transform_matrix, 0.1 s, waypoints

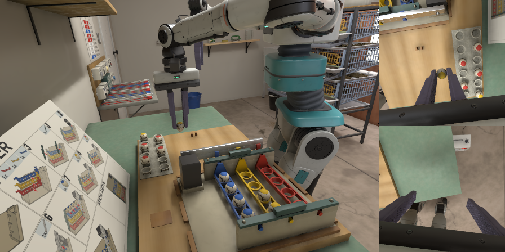R 430 -95 246, 0 0 -100, 0 -100 0, 128. L 459 351 130, 1 0 -100, 94 35 1, 25. Base. Camera 323 987 396, 15 -91 -39, -99 -13 -7
right matrix: 1.000 0.000 -0.001 0.430 0.000 -1.000 0.001 -0.095 -0.001 -0.001 -1.000 0.246; gripper: 0.128
left matrix: -0.346 0.938 0.008 0.459 0.938 0.346 -0.001 0.351 -0.004 0.007 -1.000 0.130; gripper: 0.025
base: 0.000 0.000 0.000

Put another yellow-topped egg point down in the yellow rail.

right matrix: 1.000 0.000 0.000 0.429 0.000 -1.000 0.000 -0.096 0.000 0.000 -1.000 0.247
left matrix: -0.346 0.938 0.003 0.436 0.938 0.346 -0.003 0.371 -0.004 0.002 -1.000 0.134; gripper: 0.022
